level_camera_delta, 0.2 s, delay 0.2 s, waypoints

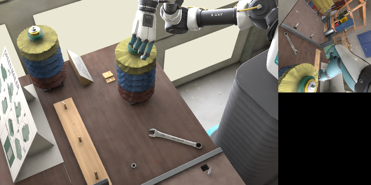R 5 887 824, -29 95 -9, 8 -7 -99, 37, tips 16 10 117, 16 81 113, 6 43 74, -10 40 66, -21 39 60. Base. Camera 1242, 0 81 59, 100 0 0

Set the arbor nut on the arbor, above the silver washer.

R506572427499500500480t501514489i502489495m500500500r500500500l500500500 B500500500
